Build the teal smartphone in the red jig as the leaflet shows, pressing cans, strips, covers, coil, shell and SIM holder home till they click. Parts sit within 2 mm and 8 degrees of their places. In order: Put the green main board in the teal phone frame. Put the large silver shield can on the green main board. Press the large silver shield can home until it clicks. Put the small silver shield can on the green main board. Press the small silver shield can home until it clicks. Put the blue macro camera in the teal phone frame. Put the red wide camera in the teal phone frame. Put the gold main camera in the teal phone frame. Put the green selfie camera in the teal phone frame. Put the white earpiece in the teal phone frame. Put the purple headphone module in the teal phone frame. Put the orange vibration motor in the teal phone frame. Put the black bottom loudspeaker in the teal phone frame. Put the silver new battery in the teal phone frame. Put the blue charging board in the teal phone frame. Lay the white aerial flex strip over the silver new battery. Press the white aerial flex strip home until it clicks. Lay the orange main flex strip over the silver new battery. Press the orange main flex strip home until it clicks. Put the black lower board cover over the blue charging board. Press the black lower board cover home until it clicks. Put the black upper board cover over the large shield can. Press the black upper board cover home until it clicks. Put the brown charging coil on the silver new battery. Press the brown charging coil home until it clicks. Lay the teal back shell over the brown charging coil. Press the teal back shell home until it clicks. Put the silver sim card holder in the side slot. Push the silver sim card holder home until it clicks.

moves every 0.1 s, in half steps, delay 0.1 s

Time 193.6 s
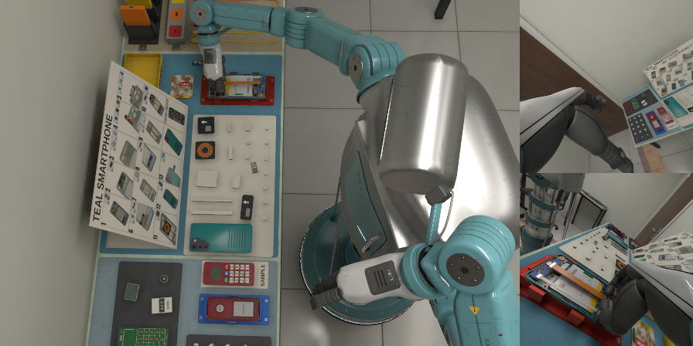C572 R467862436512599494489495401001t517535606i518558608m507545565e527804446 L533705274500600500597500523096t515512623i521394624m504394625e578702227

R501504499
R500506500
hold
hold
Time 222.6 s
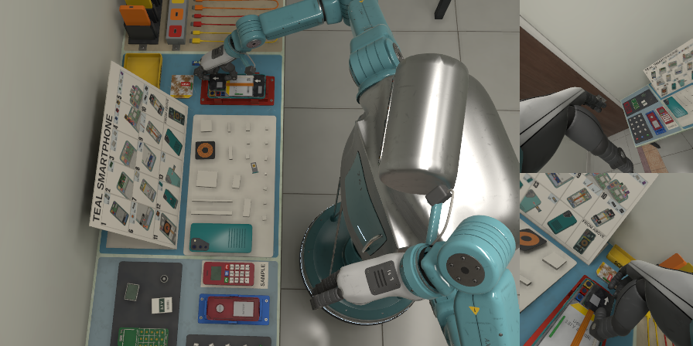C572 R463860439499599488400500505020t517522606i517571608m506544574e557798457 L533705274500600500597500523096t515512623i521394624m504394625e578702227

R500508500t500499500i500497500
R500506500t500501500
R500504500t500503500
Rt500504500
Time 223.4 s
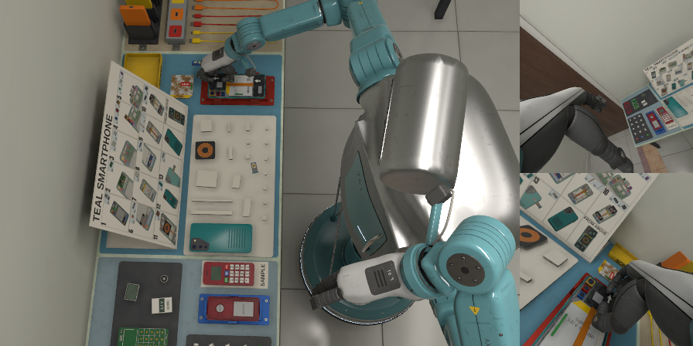C572 R463863439499599488400500505012t517527605i518565607m506544574e557799457 L533705274500600500597500523096t515512623i521394624m504394625e578702227

R501516501
R501520501i499504501
R501522501t501499502i499504502
R501524501i499505503
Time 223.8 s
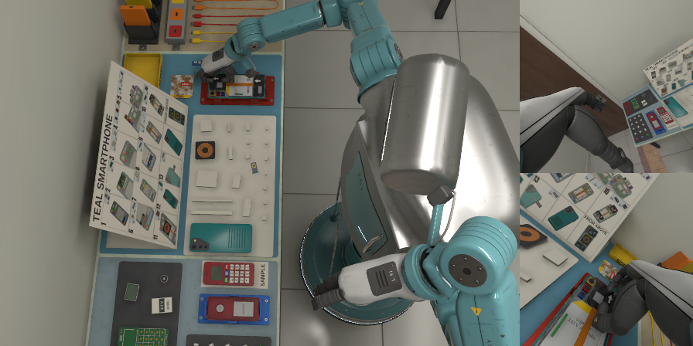C572 R463863439499599488400499504013t517527605i518565606m506544574e557800456 L534705273500600500597500523096t515512623i521394624m504394625e578702227

R501524501
R501522501t501498503i499505503
R501508501
R500492500t501498504i499506503
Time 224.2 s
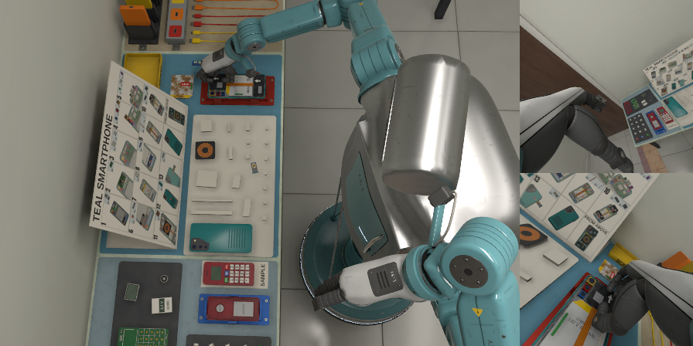C572 R463863439499599488400499504013t517527605i517567607m506544574e557800457 L533705273500600500597500523096t515512623i521394624m504394625e578702227

R500486500i499505503
R500484500t500499501i499502501
R501486499t499500499i500498499
R500488500i501496498
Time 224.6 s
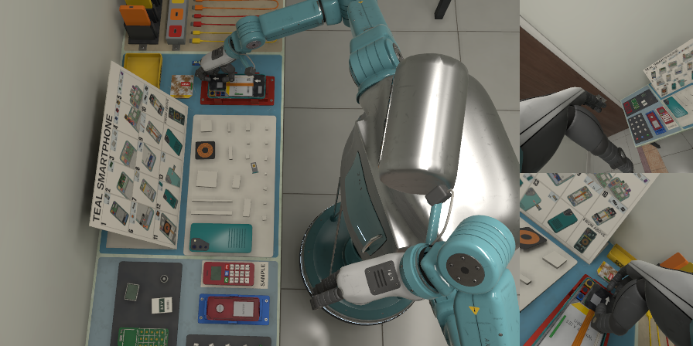C572 R463860439499599488400500504017t517525608i517571609m506544574e557798457 L533705274500600500597500523096t515512623i521394624m504394625e578702227

R500494500499500499500t500501499
R500498500t500501499
hold
hold
R499492496500492500500t499494500i499506500
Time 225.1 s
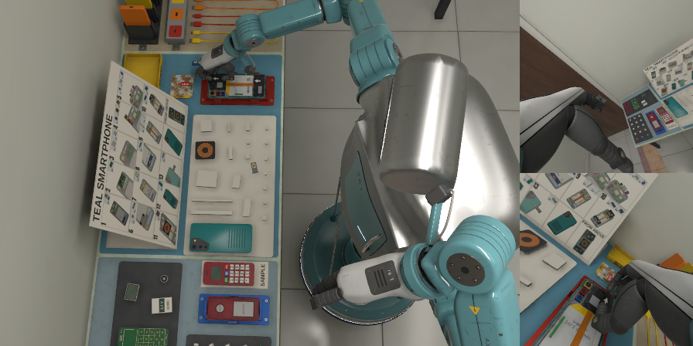C572 R463859439500599488400500504014t517526606i517568608m506544574e557798458 L533705274500600500597500523096t515512623i521394624m504394625e578702227

R498484489500484500500t498488502i498512501
R496482474500472500500t498488503i498512503
R493484460500462500500
R489486443500450500500
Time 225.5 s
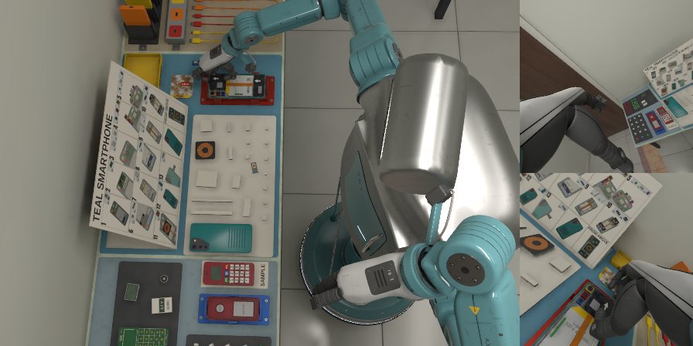C572 R462857436502599488401500489032t515515609i515579610m506544574e553793460 L533705274500600500597500523096t515512623i521394624m504394625e578702227

R486490431500440500500
R486494429500438500500
R486498429500438500500
R485502427499436499500
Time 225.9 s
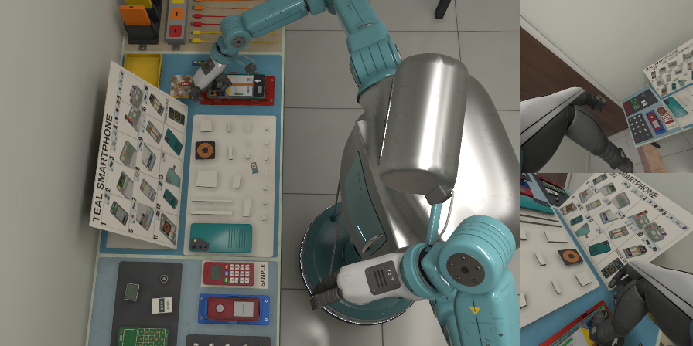C572 R460855421506599490414501449034t515513609i515581611m506544574e541790459 L533705274500600500597500523096t515512623i521394624m504394625e578702227

R487506426499436499500
R485508424500436500500
R484510426499438501500
R485512430499442501500
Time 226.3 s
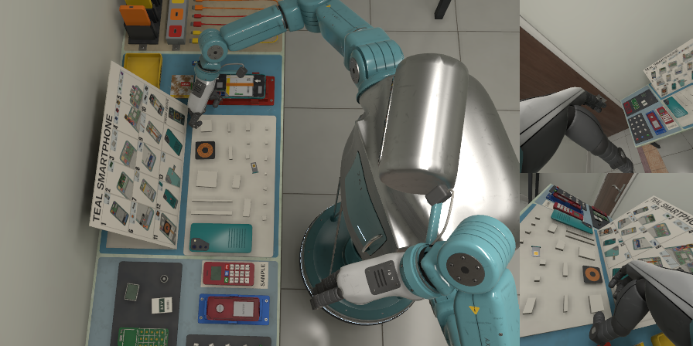C572 R457856405511599494447501415034t515513609i515581611m506544574e527800449 L533705274500600500597500523096t515512623i521394624m504394625e578702227

R487514439500446500500
R490516447500452500500
R492518456500460500500
R494520467500468500500
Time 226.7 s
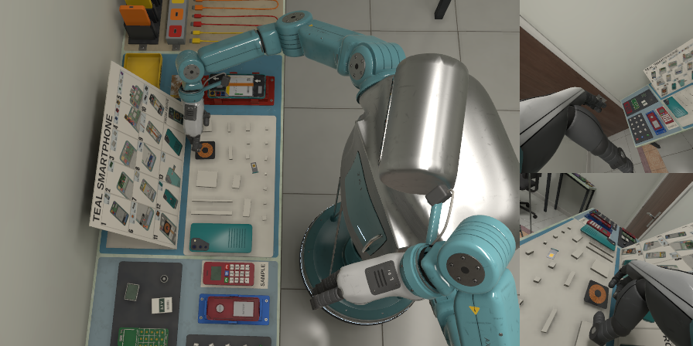C572 R454859392512599498483500401034t515513609i515581611m506544574e515805436 L533705274500600500597500523096t515512623i521394624m504394625e578702227

R495518480500476500500
R496514490501484501500
R499510496501492501500
R501506499500496500500
